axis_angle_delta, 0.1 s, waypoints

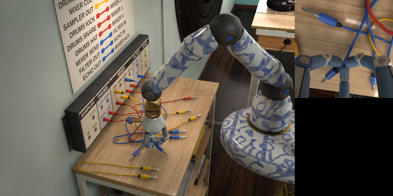R 458 200 33, 0 0 -100, -28 -96 0, 3, tips 0 -13 133, 9 5 133, -4 4 134. Base. Camera 90 1079 896, 33 -76 -56, -93 -37 -5

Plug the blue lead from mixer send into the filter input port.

position: 0.0 0.0 0.0; rotation: 0.10 -0.20 -0.97 0.5; gripper: 0.0; thumb: 0.0 0.4 -0.3; index: -0.4 -0.2 -0.3; middle: 0.6 -0.4 -0.5
base: 0.0 0.0 0.0
